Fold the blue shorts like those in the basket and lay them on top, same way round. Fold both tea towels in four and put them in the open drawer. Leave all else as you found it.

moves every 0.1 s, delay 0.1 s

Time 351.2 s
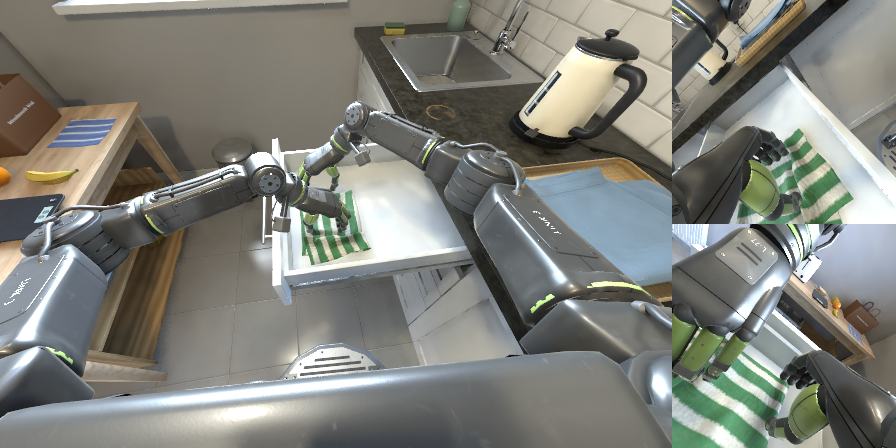C556 R489629367499600500402499482054t515512624i521581625m504582625r488582621l473584609e559573317 L494629333501600500402501480054t515488624i521418625m504418625r488418621l472416609e404581293 E495555

R504492498500502500500 L498492498500499500500
R509483497500504501500 L496483498500497499500
R512478496500505501500 L494478499501496499500
R513477496500505501500 L493478498501495499500
R513476496500505501500 L492477499500495499500
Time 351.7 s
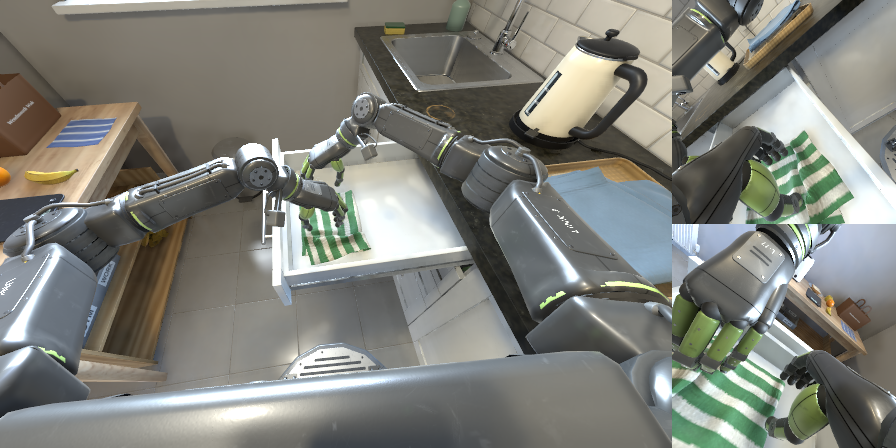C556 R493621366498600500401498489054t515512624i521581625m504582625r488582621l473584609e568570317 L491621332503600501403503475054t515488624i521419626m504418625r488418621l472416609e401578291 E495555

R513475496500506502500 L491475500500495499500
R515474496500506502500 L489474499500495499500
R516473495500506501500e522486496 L489473499500495499500
R517471495500507501500 L487471500500494499500
R517470494500508502500 L486470500500494499500
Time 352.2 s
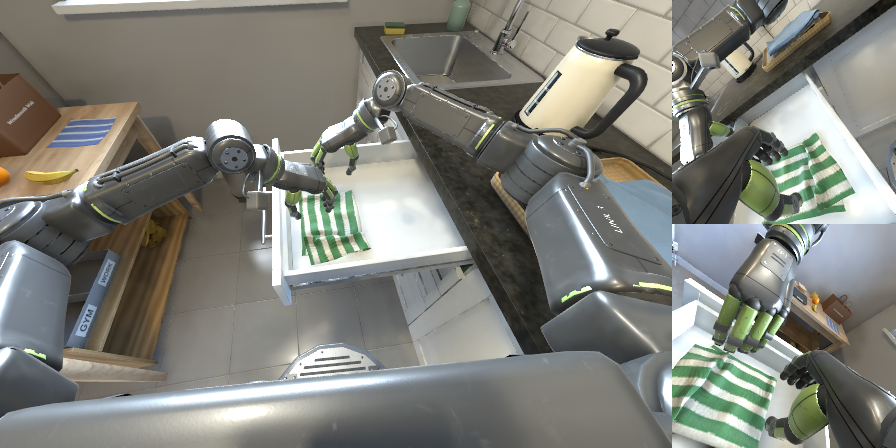C556 R501608365496600501400496499054t515512624i521581625m504582625r488582621l473584609e578565315 L486608333504600502406505466054t515488624i521419626m504418625r488418621l472416609e396573290 E495555

R518469493499508502500 L485470500501494499500
R519469493499508502500 L483469500501493499500e488483493
R520469493500509502500 L482469500500492498500e488483492
R520469492501511502500 L481468501501490498500
R520469492501513502500 L479470501502489498500
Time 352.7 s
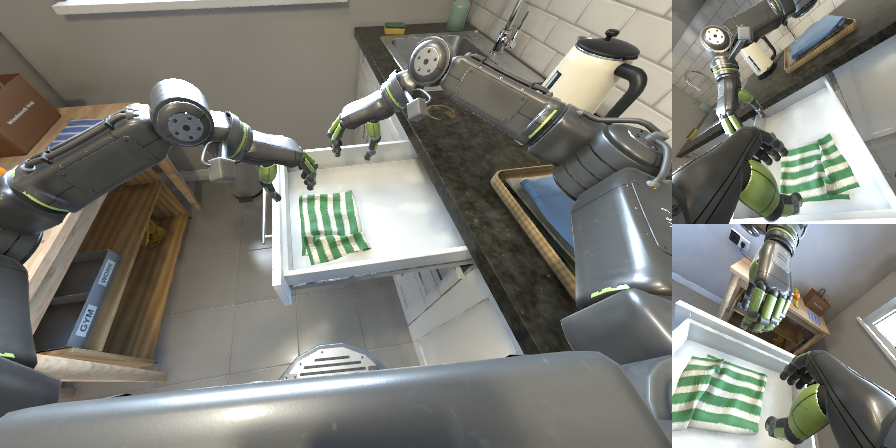C556 R511592362492600502402492516054t515512624i521581625m504582625r488582621l473584609e592558310 L477592334507600504412508453054t515488624i521419626m504418625r488418621l472416609e389565286 E495555

R520469491501513502500 L478470502502489498500
R519471491501512502500e521485485 L478471503501490498500e494493493
R519472491500512502500 L478472503501490499500e491487490
R518474492500511502500 L477475503501490499500e490483488
R517475492501510502500 L478476504502491498500
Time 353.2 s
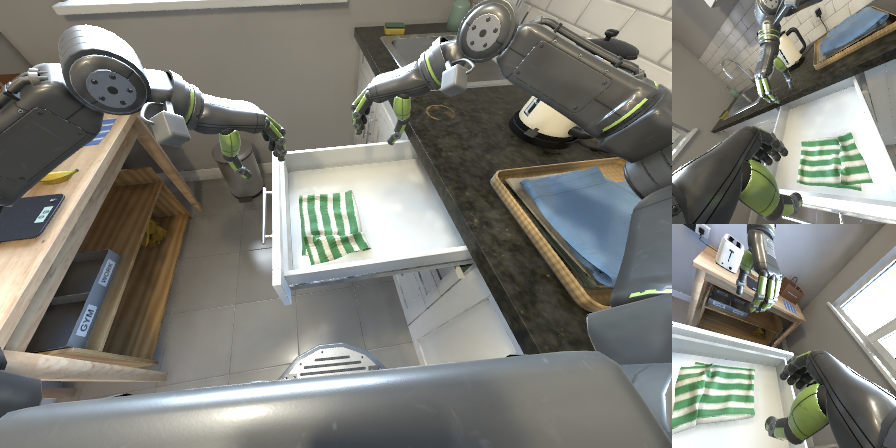C555 R522576357489599506410487541055t515512624i521581625m504582625r488582621l473584609e606549300 L463576336509599509425512435054t515488624i521419626m504418625r488418621l472416609e381557278 E495555

R516479491501510502500 L478479504501492498500
R515479491501510502500 L479479503501492499500
R514480492500509502500 L480480503501492499500
R514481492500508501500 L480481504501493499500
R513483493501507501500 L481483504501494499500
